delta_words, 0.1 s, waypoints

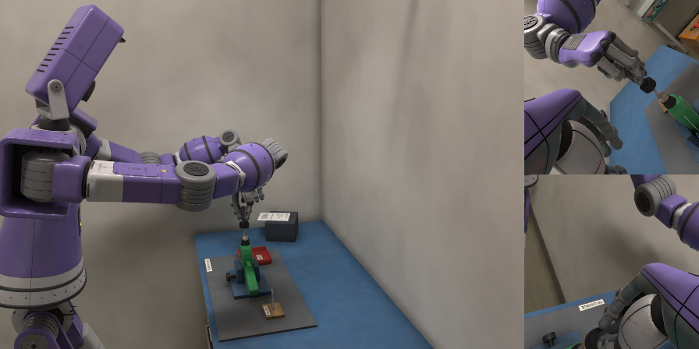R -77 539 1350, 0 100 0, -77 0 64, 5, tips 15 36 124, 23 56 125, 6 56 126, -10 41 59. L -38 536 1494, 37 91 -20, -24 30 92, 18, tips 15 -30 125, 24 -63 125, 6 -63 125, -10 -40 66. Base. Camera 771, -1 29 96, 100 4 0

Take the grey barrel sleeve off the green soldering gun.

R up 7 tipaway 0 close 5t500507498i499498499m501498499r500500501 L up 1 away 1 ccw 1 close 1t500500500i500500500m500500500r500500500 B500500500
